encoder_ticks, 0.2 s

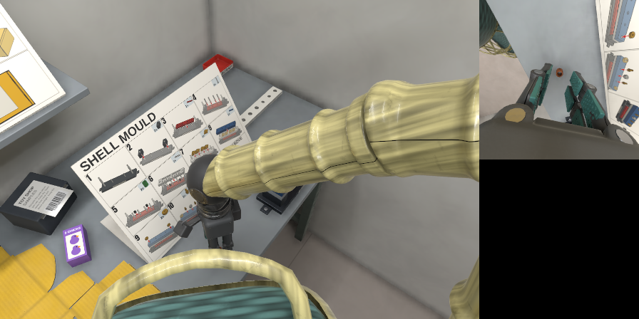R joints 159 3 53 129 -27 -43 133, 408 112 70, 0 0 -100, 88 48 0, 36. Torso joints 405. Camera 83 -3 778, 62 13 -78, 20 -98 0
3852,2079,2650,3515,1736,1555,3558,36,405

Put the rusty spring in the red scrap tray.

3846,2067,2644,3519,1733,1573,3559,36,404
